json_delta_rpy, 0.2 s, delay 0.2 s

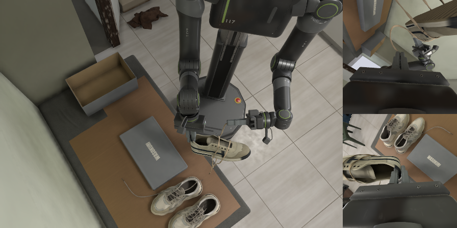R 559 -127 325, 36 19 -92, -3 -98 -21, 7. L 455 16 314, 22 -97 -13, 53 1 85, 1. Camera 902 -156 1381, -38 -6 -92, -19 98 2

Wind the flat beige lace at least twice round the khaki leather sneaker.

{"right": {"position": {"x": 0.1, "y": 0.4, "z": 0.0}, "grip": 0.00}, "left": {"position": {"x": 36.9, "y": 11.2, "z": -21.6}, "rotation": {"roll": 1.7, "pitch": 1.1, "yaw": 0.1}, "grip": 0.00}}
